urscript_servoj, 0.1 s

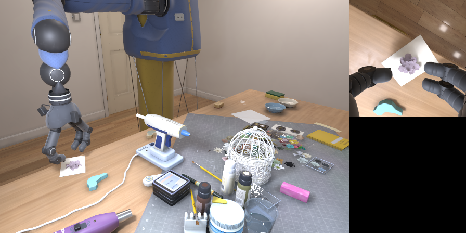R joints 93 85 -110 71 -73 5 -39, 537 -953 796, 0 0 -100, -43 90 0, 49, tips 0 -37 159, 15 35 161, -15 35 161. Torso joints 679. Camera 1229 -1184 1205, -65 66 -39, 71 70 1
servoj([1.6176, 1.4902, -1.9148, 1.2360, -1.2827, 0.0918, -0.6798])
rq_move(173)
set_thumb([0.000, -0.037, 0.159])
set_index([0.015, 0.035, 0.161])
set_middle([-0.015, 0.035, 0.161])
set_torso([0.679])

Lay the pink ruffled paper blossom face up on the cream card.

servoj([1.6617, 1.5037, -1.8655, 1.2426, -1.3781, 0.0640, -0.6954])
rq_move(172)
set_thumb([0.000, -0.036, 0.160])
